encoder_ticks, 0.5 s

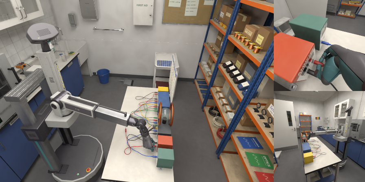R joints 16 87 259 -17 -59 94, 870 -259 31, 50 26 -83, -1 -95 -31, 0, tips 17 36 104, 20 56 102, 7 32 70, -8 29 65, -17 31 57. Torso joints 611. Base. Camera 772 -1039 1152, -5 81 -59, 100 6 1
2229,3039,259,1858,1379,3119,0,17,36,104,20,56,102,7,32,70,-8,29,65,-17,31,57,611,0,0,2048

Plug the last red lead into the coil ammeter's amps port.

2227,3038,271,1857,1380,3122,0,22,61,85,24,36,85,7,32,71,-9,30,63,-16,31,57,611,0,0,2048
